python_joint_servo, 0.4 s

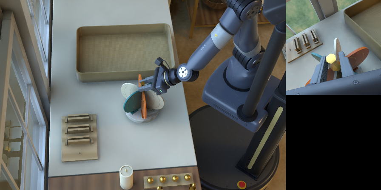R joints -68 24 114 -95 31 -55, 337 382 183, 70 37 -61, 46 -89 -1, 27. Torso joints 470. Base. Camera -282 1224 1673, 33 -45 -83, -79 -61 2
arm.servo_j([-1.189, 0.418, 1.995, -1.667, 0.543, -0.968])
arm.gripper.move(0.027)
torso.move(0.470)
base.move(0.000, 0.000, 0.000)

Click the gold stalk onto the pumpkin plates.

arm.servo_j([-1.197, 0.400, 1.998, -1.630, 0.547, -1.004])
arm.gripper.move(0.050)
